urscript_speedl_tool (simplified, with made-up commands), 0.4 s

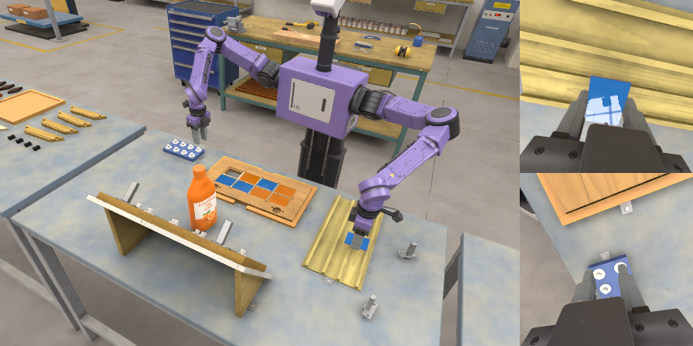R -229 757 1209, 0 100 0, -58 0 -81, 35. L 352 808 709, 0 100 0, 44 0 90, 52. Base. Camera 865, 2 61 79, 100 -4 0

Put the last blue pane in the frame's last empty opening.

right: speedl(in_tool([0.000, 0.000, 0.000, 0.00, 0.00, 0.00]), a=5)
right: rq_move(161)
left: speedl(in_tool([0.217, 0.063, -0.011, 0.00, 0.00, 0.00]), a=5)
left: rq_move(131)
set_base([0.000, 0.000, 0.000])
